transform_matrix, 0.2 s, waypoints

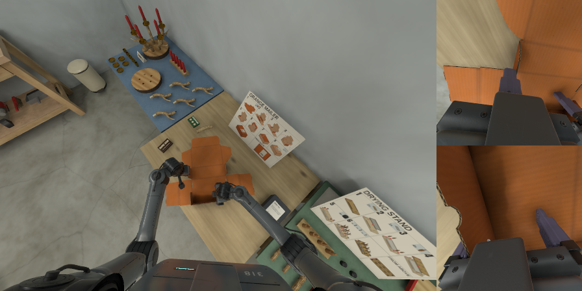R 260 8 17, -3 18 -98, 99 17 0, 93. L 365 208 75, 2 -10 -100, 17 -98 10, 0. Base. Camera 216 3 965, 36 2 -93, 6 -100 0
right matrix: -0.164 0.986 -0.031 0.260 0.970 0.166 0.177 0.008 0.179 -0.001 -0.984 0.017; gripper: 0.093
left matrix: 0.985 0.170 0.018 0.365 0.171 -0.981 -0.095 0.208 0.002 0.097 -0.995 0.075; gripper: 0.000
base: 0.000 0.000 0.000

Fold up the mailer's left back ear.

right matrix: -0.162 0.985 -0.062 0.258 0.970 0.171 0.175 0.008 0.183 -0.032 -0.983 0.009; gripper: 0.094
left matrix: 0.985 0.173 0.026 0.371 0.175 -0.976 -0.130 0.178 0.003 0.132 -0.991 0.071
